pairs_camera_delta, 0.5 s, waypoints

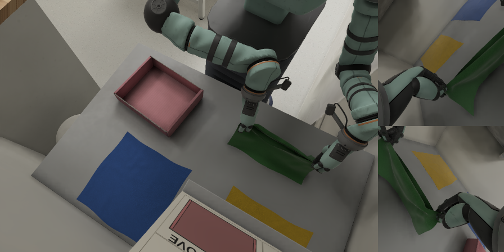R 176 -7 740, 7 26 96, -33 92 -23, 0, tips 13 43 100, 19 50 105, 3 48 105. L 372 102 691, 9 27 96, 52 -84 19, 0, tips 18 -44 101, 17 -54 106, 4 -38 100. Base. Camera 1598, -3 -36 -93

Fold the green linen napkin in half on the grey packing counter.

R: position x=-39 y=-31 z=-19 rotation rx=+6.3 ry=+3.0 rz=+1.9 thumb thumb_x=+4 thumb_y=+21 thumb_z=-14 index index_x=-2 index_y=-23 index_z=-11 middle middle_x=+2 middle_y=-11 middle_z=-5 | L: position x=-39 y=-31 z=-19 rotation rx=+5.4 ry=+2.7 rz=-1.1 thumb thumb_x=+0 thumb_y=-23 thumb_z=-16 index index_x=-1 index_y=+28 index_z=-13 middle middle_x=+0 middle_y=+1 middle_z=+0 | base forward=+0 left=+0 turn_left=+0.0
